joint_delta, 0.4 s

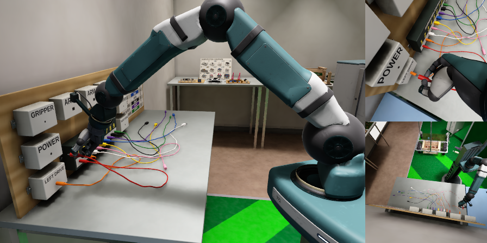R joints 39 39 88 25 94, 605 -396 154, 70 21 -68, -32 -76 -56, 1, tips 18 34 107, 19 56 108, 7 45 65. Torso joints 635. Base. Camera 501 361 491, -29 -91 -31, -95 31 -1

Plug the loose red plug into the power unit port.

R492557399552527499t501505497i501495497m500501499 B500500500
